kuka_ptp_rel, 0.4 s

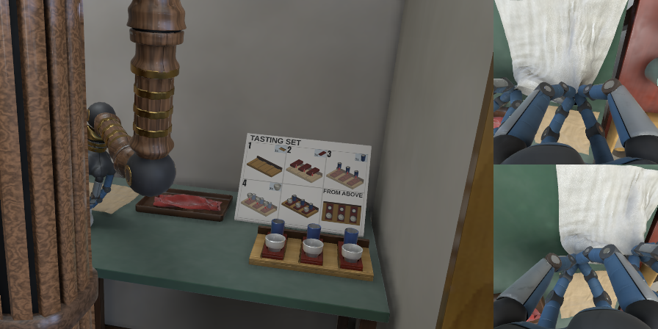R joints -13 6 -28 97 10 -96 -3, 469 116 64, 0 17 -99, 71 70 12, 0, tips 0 -4 177, 13 -1 169, 4 16 175, -12 6 179. L joints -8 -8 16 111 13 -103 -50, 470 265 61, 1 -17 -98, -71 69 -13, 14, tips 0 19 175, 14 0 175, 1 -14 175, -4 3 179. Torso joints 560. Base. Camera -776 -558 617, 95 14 -28, 17 -98 6

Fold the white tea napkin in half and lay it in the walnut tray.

R: PTP_REL {A1 0.37, A2 -0.46, A3 0.19, A4 1.20, A5 -0.44, A6 -0.35, A7 -0.58}
R: GRIP(0.0)
L: PTP_REL {A1 -0.15, A2 -0.19, A3 -0.29, A4 0.92, A5 -0.04, A6 0.00, A7 0.49}
L: GRIP(0.0)
L: SET_middle({middle_x 0.1, middle_y 0.2, middle_z 1.0})
